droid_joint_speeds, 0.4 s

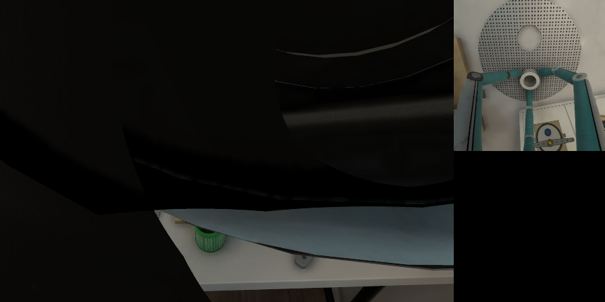R joints 55 29 -99 102 54 -73 20, 455 -52 15, 0 0 -100, 49 87 0, 38, tips 0 -24 198, 22 13 199, -23 13 199. Torso joints 522. Base. Camera 65 -258 560, 66 -3 -75, -2 -100 1

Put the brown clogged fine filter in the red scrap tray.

[0.18, 0.20, 0.08, 0.36, 0.16, -0.18, 0.13, 0.65, 0.000, -0.031, 0.002, 0.024, 0.014, 0.000, -0.021, 0.012, 0.000, 0.001, 0.000, 0.000, 0.000]
